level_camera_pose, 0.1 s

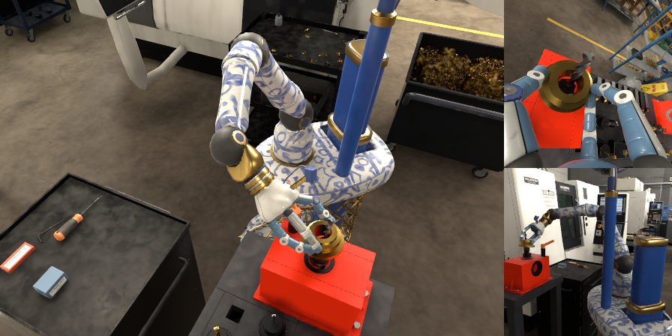R 120 617 382, 65 57 -50, -59 -3 -81, 46, tips 0 -71 145, 11 8 148, -5 8 147. Camera 1824, 0 72 69, 100 0 0
R530654346565557450441497419046t500500500i500500500m500500500

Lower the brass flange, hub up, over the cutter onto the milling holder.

R530655346565557450441498419031t500529501i494482493m509482489
